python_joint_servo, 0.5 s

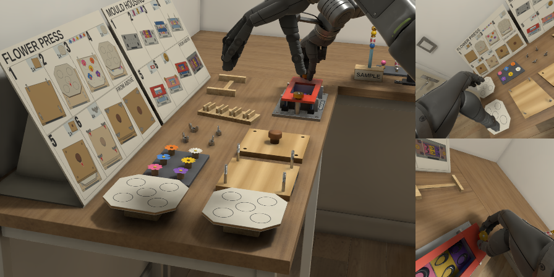R joints 117 63 -108 115 62 -99 113, 489 -366 863, 1 2 -100, 46 -89 -1, 17, tips 15 30 124, 24 63 125, 6 63 125, -10 43 56, -22 42 51. L joints 120 64 -75 107 83 -92 42, 499 306 1058, 0 0 -100, -100 0 0, 96, tips 15 12 123, 21 -106 124, 4 -106 125, -13 -107 122, -28 -104 102. Torso joints 175. Base. Camera 333 1354 1340, 23 -90 -37, -97 -25 3
right.servo_j([2.041, 1.093, -1.885, 2.013, 1.086, -1.720, 1.981])
right.gripper.move(0.017)
right.move_thumb(0.015, 0.030, 0.124)
right.move_index(0.024, 0.063, 0.125)
right.move_middle(0.006, 0.063, 0.125)
right.move_ring(-0.010, 0.043, 0.056)
right.move_little(-0.022, 0.042, 0.051)
left.servo_j([2.100, 1.119, -1.314, 1.873, 1.448, -1.604, 0.736])
left.gripper.move(0.096)
left.move_thumb(0.015, 0.012, 0.123)
left.move_index(0.021, -0.106, 0.124)
left.move_middle(0.004, -0.106, 0.125)
left.move_ring(-0.013, -0.107, 0.122)
left.move_little(-0.028, -0.104, 0.102)
torso.move(0.175)
base.move(0.000, 0.000, 0.000)

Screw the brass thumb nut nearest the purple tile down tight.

right.servo_j([2.132, 0.850, -2.062, 1.735, 1.454, -1.897, 2.583])
right.gripper.move(0.003)
right.move_thumb(0.018, 0.050, 0.118)
right.move_index(0.022, 0.052, 0.122)
right.move_middle(0.006, 0.054, 0.121)
left.servo_j([2.100, 1.121, -1.313, 1.876, 1.450, -1.604, 0.737])
